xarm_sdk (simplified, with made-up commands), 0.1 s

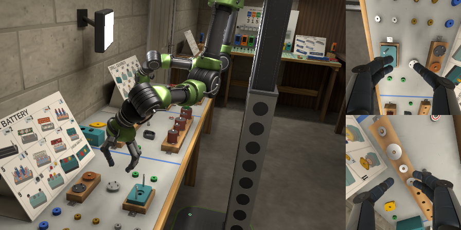R 483 -87 122, 0 0 -100, -92 39 0, 39, tips 0 -29 145, 12 28 147, -12 28 147. L 301 621 150, 0 -1 -100, 100 -3 0, 43, tips 0 30 145, 12 -29 146, -12 -29 147. Base. Camera -19 1394 648, 20 -91 -36, -97 -24 8
right.set_servo_cartesian([482.6, -86.8, 121.7, 180.0, -0.1, -112.8])
right.set_gripper_position(265)
right.move_thumb(0.0, -28.8, 145.4)
right.move_index(11.5, 27.5, 146.9)
right.move_middle(-11.5, 27.7, 146.7)
left.set_servo_cartesian([301.1, 621.2, 150.3, -179.8, 0.3, 88.6])
left.set_gripper_position(286)
left.move_thumb(0.0, 30.3, 145.0)
left.move_index(11.5, -29.3, 146.2)
left.move_middle(-11.5, -29.3, 146.6)
base.move(0.0, 0.0, 0.0)

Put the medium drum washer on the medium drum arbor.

right.set_servo_cartesian([483.1, -86.8, 78.1, 179.9, -0.1, -112.3])
right.set_gripper_position(264)
right.move_index(11.5, 27.6, 146.8)
right.move_middle(-11.5, 27.8, 146.6)
left.set_servo_cartesian([300.9, 621.3, 150.3, -179.9, 0.2, 88.6])
left.set_gripper_position(288)
left.move_index(11.5, -29.1, 146.2)
left.move_middle(-11.5, -28.6, 146.5)
base.move(0.0, 0.1, 0.0)
